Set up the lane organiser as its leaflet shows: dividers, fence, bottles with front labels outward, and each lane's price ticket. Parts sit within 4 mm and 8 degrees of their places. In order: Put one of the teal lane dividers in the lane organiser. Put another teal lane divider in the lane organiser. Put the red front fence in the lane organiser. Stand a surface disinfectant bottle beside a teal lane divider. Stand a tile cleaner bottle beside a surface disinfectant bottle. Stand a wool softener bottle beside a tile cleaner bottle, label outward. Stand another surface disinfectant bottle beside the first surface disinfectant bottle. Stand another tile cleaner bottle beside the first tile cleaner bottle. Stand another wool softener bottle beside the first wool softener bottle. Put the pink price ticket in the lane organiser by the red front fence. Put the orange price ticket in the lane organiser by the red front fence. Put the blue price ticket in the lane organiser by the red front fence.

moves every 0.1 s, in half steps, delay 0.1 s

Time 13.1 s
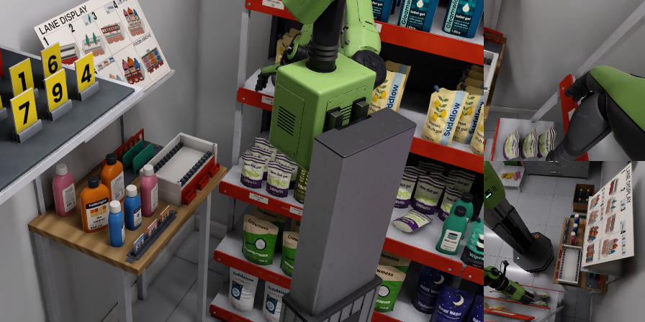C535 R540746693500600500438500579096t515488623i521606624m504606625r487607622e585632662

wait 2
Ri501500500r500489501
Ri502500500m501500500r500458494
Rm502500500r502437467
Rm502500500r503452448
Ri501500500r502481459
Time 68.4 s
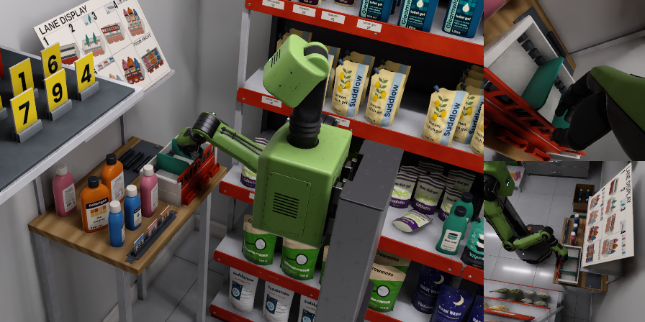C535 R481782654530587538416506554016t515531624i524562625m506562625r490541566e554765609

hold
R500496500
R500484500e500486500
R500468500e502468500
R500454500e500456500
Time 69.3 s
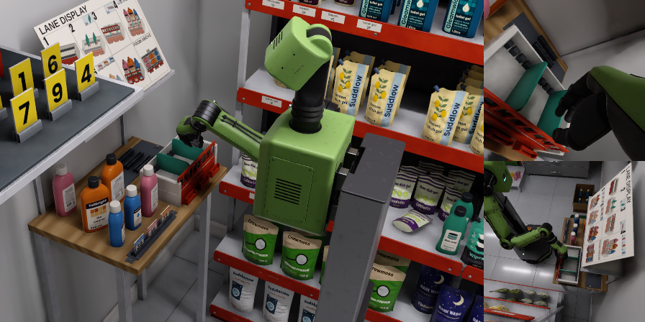C535 R481771654531587539416506554016t515531624i524562625m506562625r490541566e553754609

R500454500e502454500
R502454500e502454500
R500458500e504456500
R500472500e506464498
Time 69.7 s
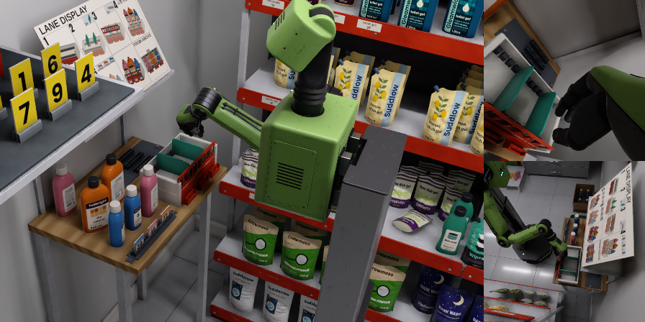C535 R481760654531587539416506554016t515531624i524562625m506562625r490541566e553744609

R500488500
R500498500500500500500
R500500500
hold
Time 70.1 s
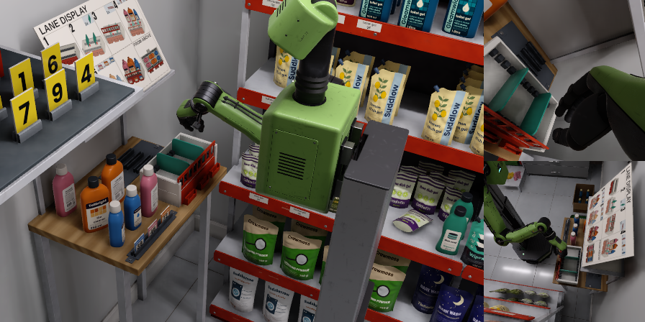C535 R481757654530587538416506554016t515531624i524562625m506562625r490541566e554739609

hold
B498500505
B493500519
B485500538
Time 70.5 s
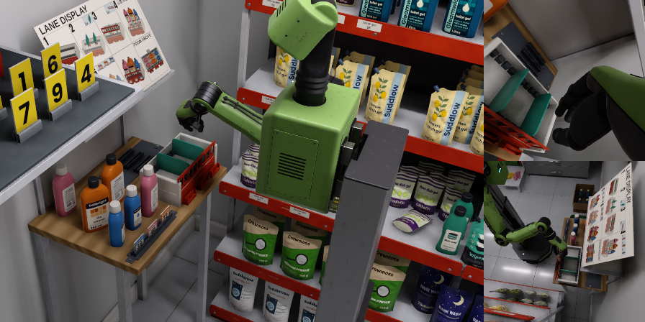C535 R480757653530587539415506553016t515531624i524562625m506562625r490541566e554739609

R500498498 B480499552
R500496496 B479499556
R500498496500498500500 B481499548
B487500532
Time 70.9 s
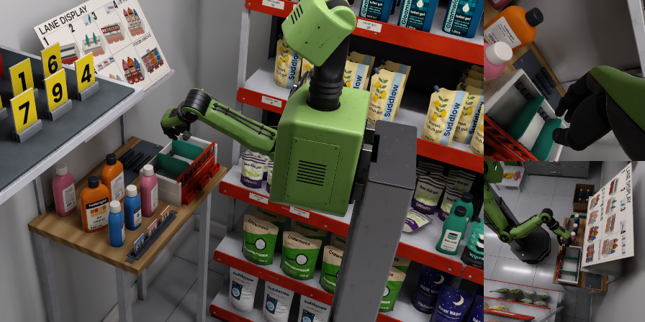C535 R469757638524587543409505540016t515531624i524562625m506562625r490541566e548739605

R500502504500500500500
hold
R498502502
hold
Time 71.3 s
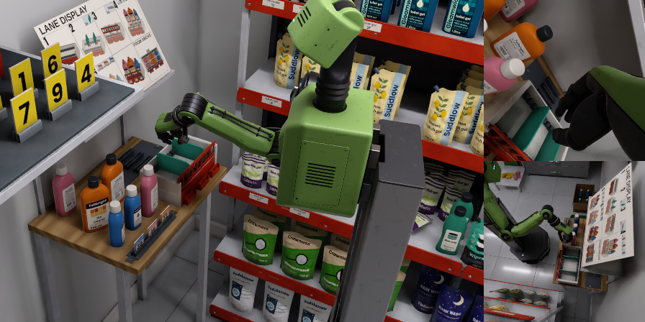C535 R466757634522587544407505536016t515531624i524562625m506562625r490541566e546739604

hold
R491502480502486502500t500497500i500503500m500503500
R477506461504472502500t500489500i500511500m500511500
R466512443506462504500t500481500i500519500m500519500
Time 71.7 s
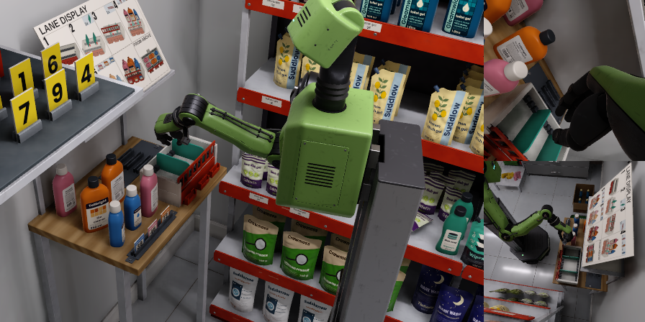C535 R465757632519587546405504531020t515529624i524564625m506564625r490541566e546740603

R461512428508456508500t500482500i500518500m500518500
R457512420510452510500
R457512416512452512500i500504500m500504500
R455514412513454515500
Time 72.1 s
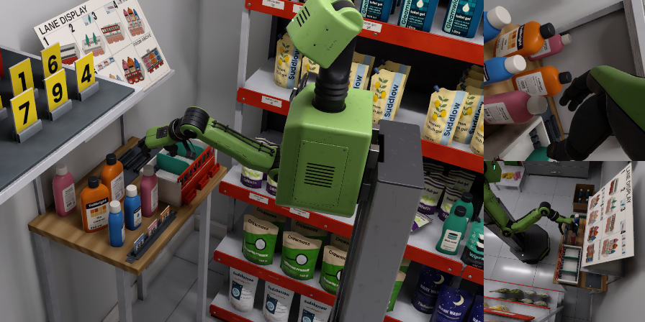C535 R456760618498584554400498499059t515510624i524584625m506584625r490541566e548745593

R455514410513456517500
R455514410515460519500
R455516408515464519500
R457516408515468521500
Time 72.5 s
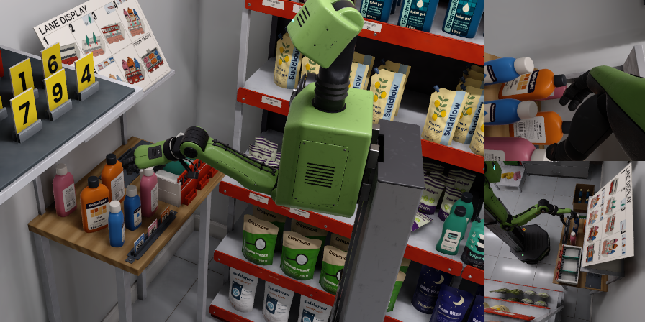C535 R445762600471576558406488468060t515509624i524584625m506584625r490541566e549751577

R457518408515474521500
R461524418513480519500
R465528433513484517500
R472534455510490510500
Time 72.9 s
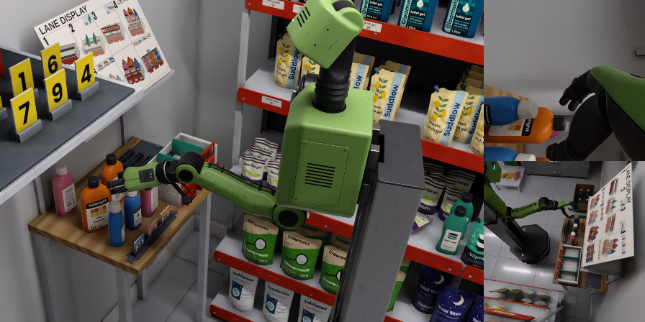C535 R436766583451564559416480450060t515509624i524584625m506584625r490541566e549754558

R481532475506496504500
R488520490502498502500
hold
hold
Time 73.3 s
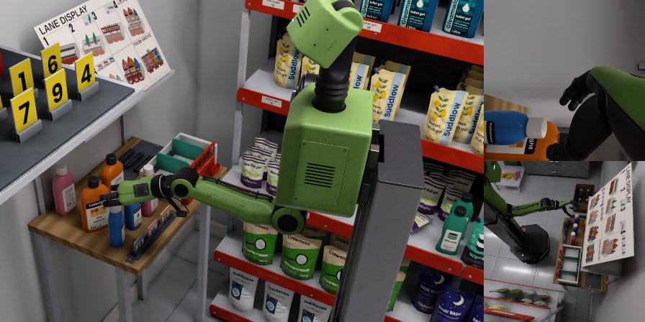C535 R432771578446560559418479447060t515509624i524584625m506584625r490541566e548754551

hold
hold
hold
R500500498
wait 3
R494514506t500507500i500495500m500495500
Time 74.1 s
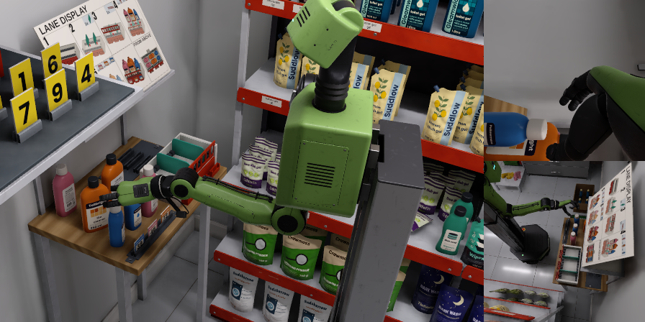C535 R432771578446560559418479447060t515509624i524584625m506584625r490541566e548754551

R490526510
R490534512502500498500i500495500m500495500
R490534510i500499500m500499500
R492532508t501506500i500497500m500497500r500500498
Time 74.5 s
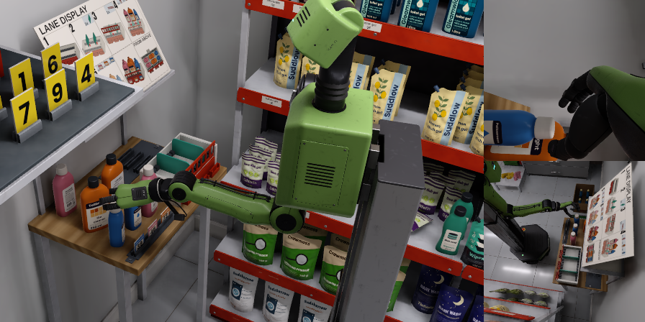C535 R431774579446560560418480447050t515515624i524580625m506580625r490541566e547753553

R494530506t500501500i500499500m500499500r500499500
R496518504t500505500i500496500m500496500r500500499
R498506502500500500500t500498500i500499500m500500501r500500501
hold
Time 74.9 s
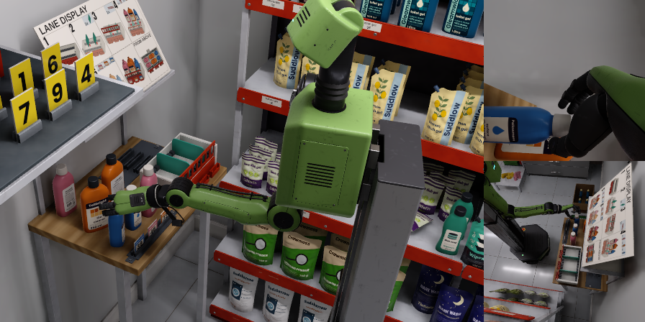C535 R429781581447560560418480447043t515519624i524577625m506577625r490540565e546753554

Rt500497500i500501500m500501500
Rt500504500i500495500m500495499
hold
Ri500495500m500495500
Rt500504500i500495500m500496500
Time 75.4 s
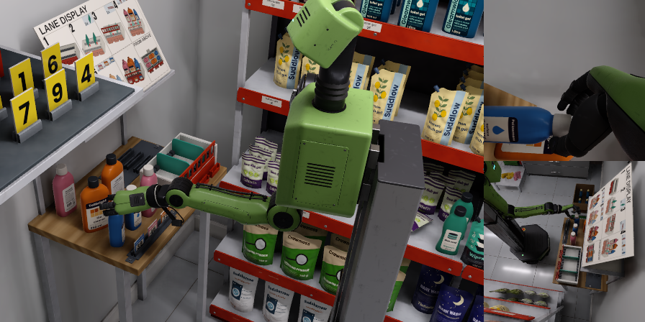C535 R429781581447560560418481447040t515519624i524574625m506574625r490540566e545753554

Ri500495500m500496500
Rt500504500i500495500m500495500
Rt500504500i500495500m500496500
Rt500499500i500495500m500501500
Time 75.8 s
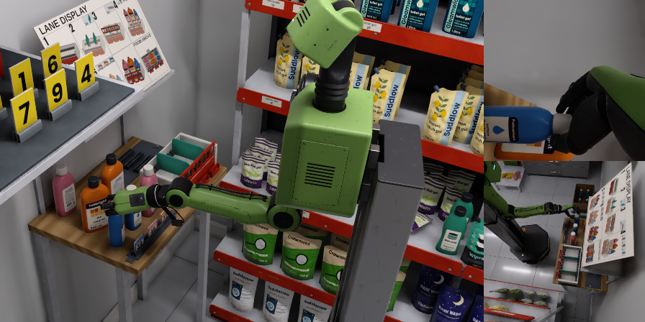C535 R429781581447560560418481447029t515523624i524567625m506569625r490540566e545753554

Rt500504499i499498499m500498499
Rt501511497i499496498m500495498r500500498
Rt501517496i499494498m500493498r500500497
Ri499493498r500500497
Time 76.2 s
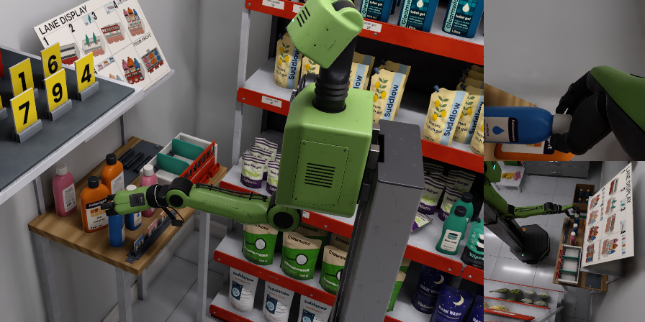C535 R429781581447560560418481447027t515524624i524565625m506567625r490540565e545753554

Rm500493498r500500497
Rr500500497
Ri499492498r500500497
Rt502516496r500501497
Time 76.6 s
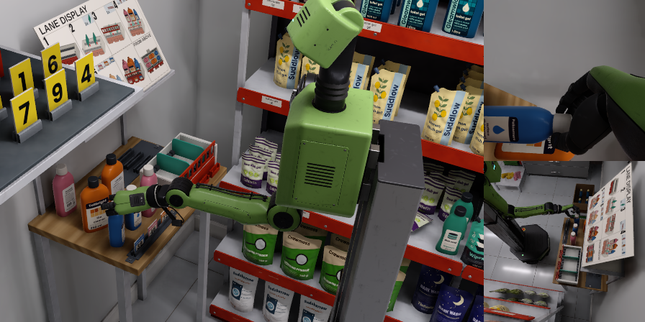C535 R429781581447560560418481447026t515525624i524565625m507567625r490540561e545753554

Rm499492497r500501497
R500496500
R502474500t502517496r500501498
R504448502498502502500
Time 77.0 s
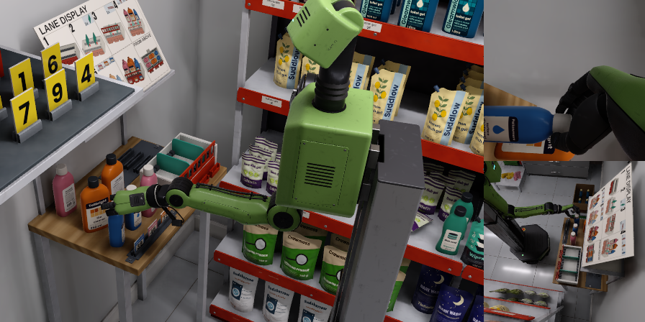C535 R429781581447560560418481447026t515525624i524565625m506567625r490541558e545753554

R510420508492504506500
R519406515486508507500
R525398523482510509500
R529398529482512511500t499516496r500501499
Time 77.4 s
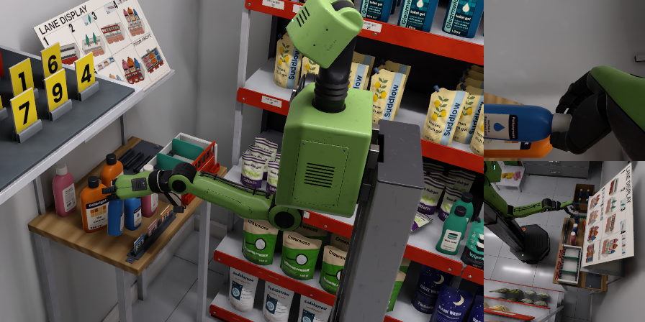C535 R431767583447562558417475451026t516525624i524565625m506567625r490542556e547754556

R531400535486512511500
R534404543492510512500
R536414557498510510500
R537428569504510508500
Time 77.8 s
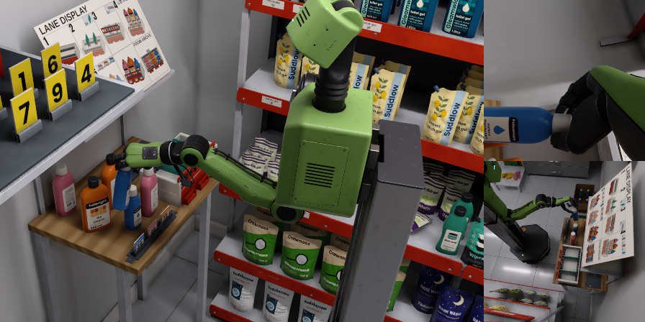C535 R438746589447563556415464461026t515525624i524565625m506567625r490543555e549753565

R537444583510510504500
R535458593514508501500
R532472599518508497500
R532482601518508493500
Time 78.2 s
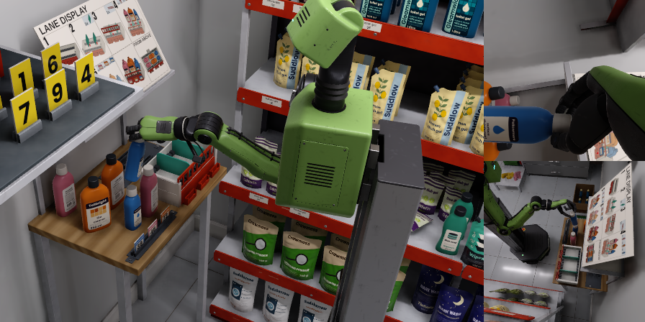C535 R446734606449558563414463464026t515525624i524565625m506567625r490543555e555748589

R530494603514510491500
R526500603512510490500
R524508601510510490500
R524514601506510490500
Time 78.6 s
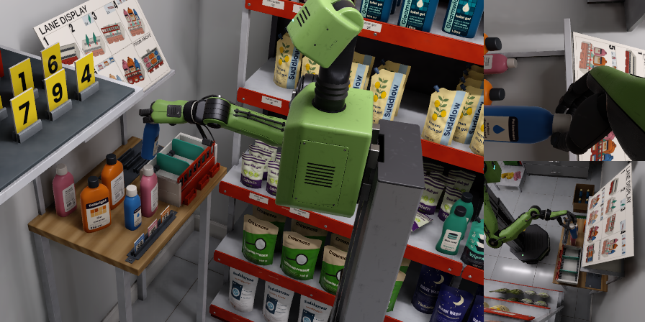C535 R452732625455554571411471466026t515525624i524565625m506567625r490543555e564732614

R526518601504512490500
R526520601502512490500
R528522599500510492500
R528522599500508494500
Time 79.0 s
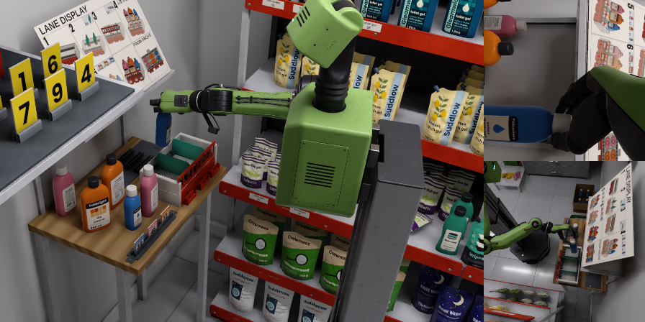C535 R458737649466554577406480473026t515525624i524565625m506567625r490543555e570714627

R530522597498508494500
R532524595496508494500
R533526591496508496500
R533528583496506500500
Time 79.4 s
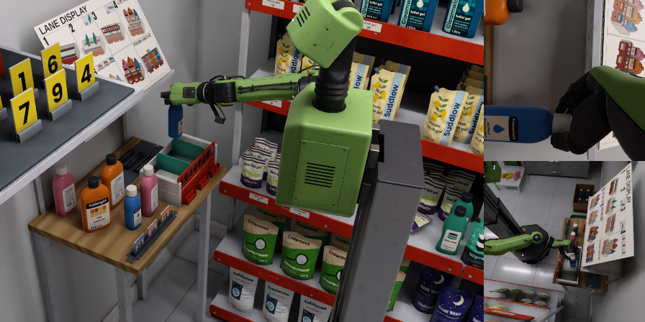C535 R465742670473557578404483478026t515525624i524565625m506567625r490543555e573700634

R526528563494506502500e502500498
R518526541496504502500e500512500
R509516518
R502502506
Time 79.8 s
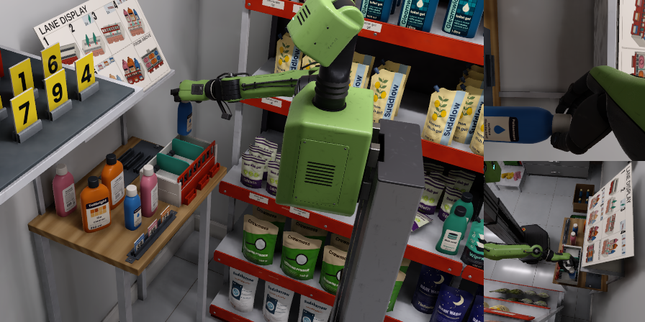C535 R471749684475560576403482483026t515525624i524565625m506567625r490543555e573700634

hold
hold
hold
hold
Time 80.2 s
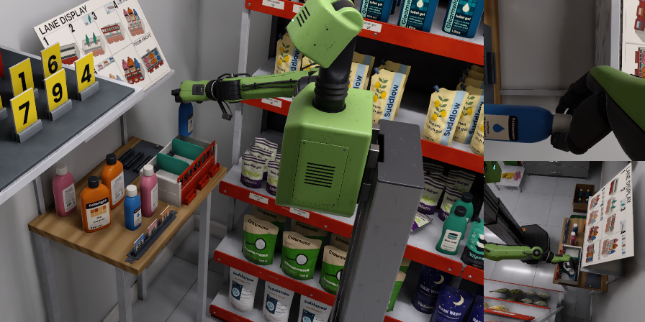C535 R471749685476560576403482483026t515525624i524565625m506567625r490543555e573700634

hold
hold
hold
hold
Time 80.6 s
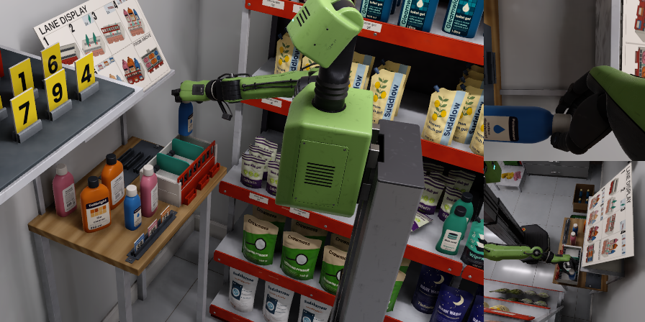C535 R471749685476560576403482483026t515525624i524565625m506567625r490543555e573700634

hold
hold
hold
R502512496498500500500
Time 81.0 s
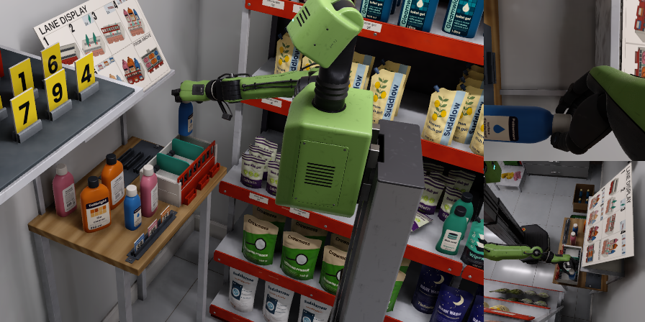C535 R471749685476560576403482483026t515525624i524565625m506567625r490543555e573700634

R504526494
R504536496
R500536498
R500538498500500502500
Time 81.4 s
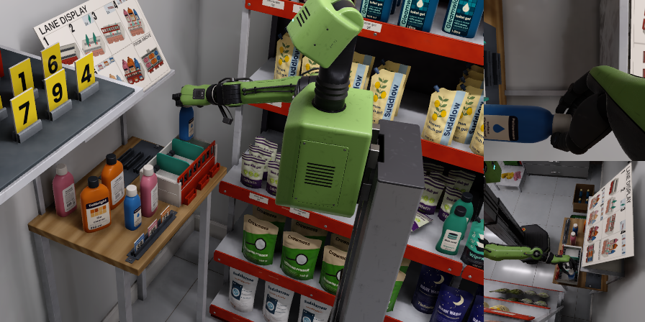C535 R472754684476560576403482483026t515525624i524565625m506567625r490543555e573705632

R500536498
R500534500
R500528500500502500500
R500518498
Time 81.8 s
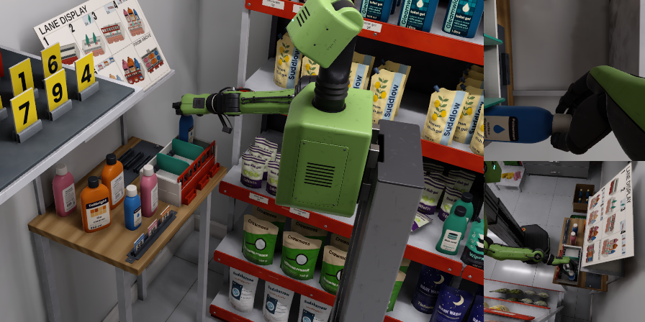C535 R472762685475560576403482483026t515525624i524565625m506567625r490543555e572713628

R500506498500500500500
R500498498
hold
R500498498
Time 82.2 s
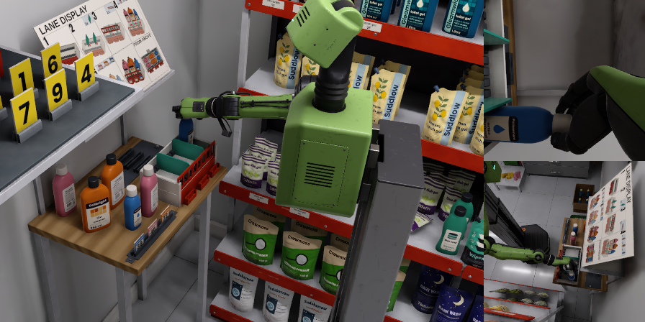C535 R472764685476560576403482483026t515525624i524565625m506567625r490543555e571715627

R500508498
R500518500
R500522500
R500520500
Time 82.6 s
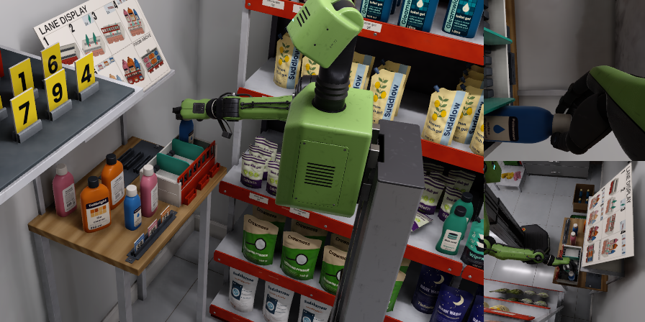C535 R472766684476561576403481483026t515525624i524565625m506567625r490543555e571717626

R500512498
hold
hold
R500500498t500513497i499494498m500495498
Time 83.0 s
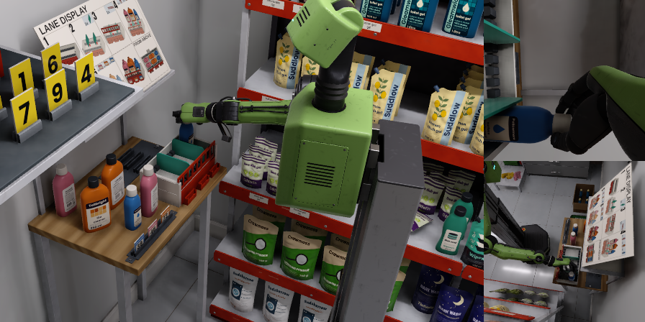C535 R472769685476560576403482483026t515525624i524565625m506567625r490543555e570719624

Rt500504499i500498499m500498499
Rt500499500i500501500m500501500
R500500500t500498500i500502500m500502500
Rt500497500i500503500m500503500
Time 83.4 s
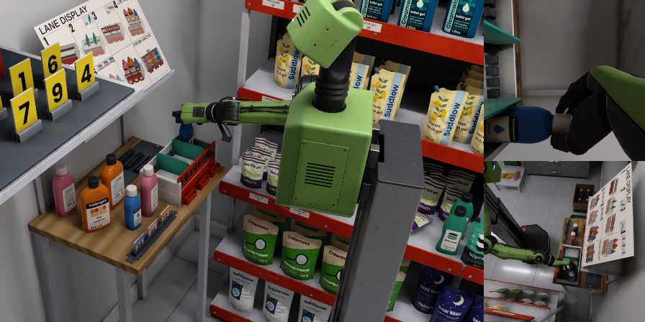C535 R472769684475560576403482483028t515524624i524566625m506568625r490543555e570719624

Rt500496500i500504500m500504500
Rt500496500i500507500m500505500r500498504
Rr500497506
Rr500498508
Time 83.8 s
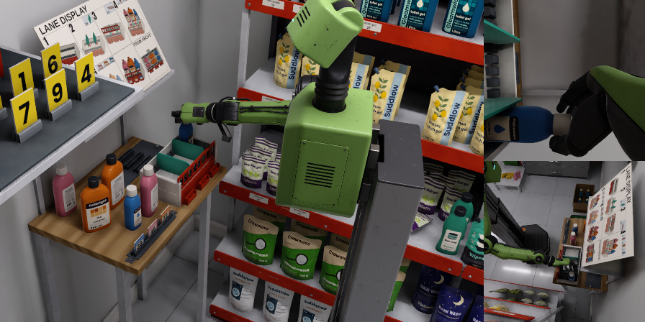C535 R472769685475560576403481483037t515520624i524571625m506573625r490543556e570719624

hold
R500496498r500500504
R502486496
R502472492500500498500
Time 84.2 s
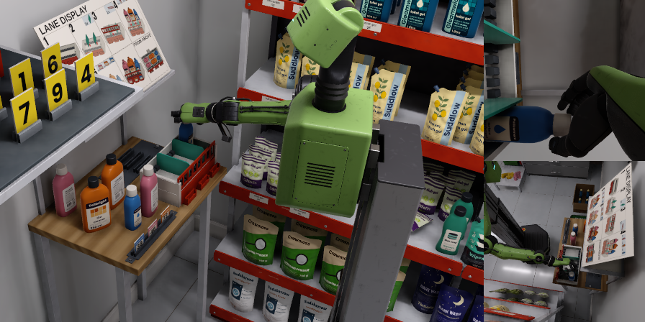C535 R472769684475560576403481483041t515519624i524574625m506575625r490540564e570719624

R504464490500498498500r500500501
R504462490500498498500
R504466492
R502472492500500498500
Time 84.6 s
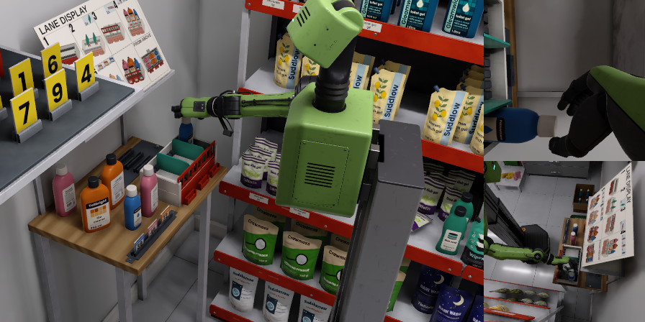C535 R472763683475561575403483483041t515519624i524574625m506575625r490540566e573713628

R502484494
hold
R502500498500500500500
hold
